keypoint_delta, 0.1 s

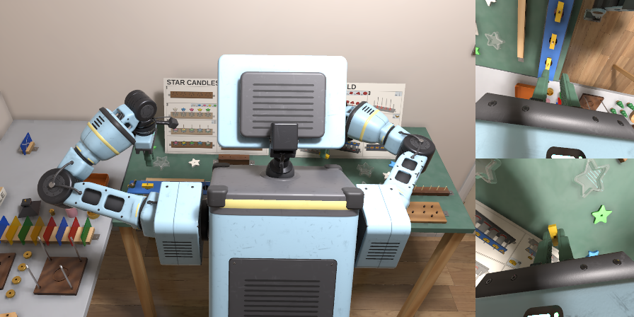R 344 1072 1178, -1 100 -1, -64 -1 -77, 12. L -263 912 965, 0 100 1, -1 1 -100, 21. Base. Camera 1164, 1 68 73, 100 -1 0

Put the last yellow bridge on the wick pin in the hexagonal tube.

R500500500492500491508501510 B498502506
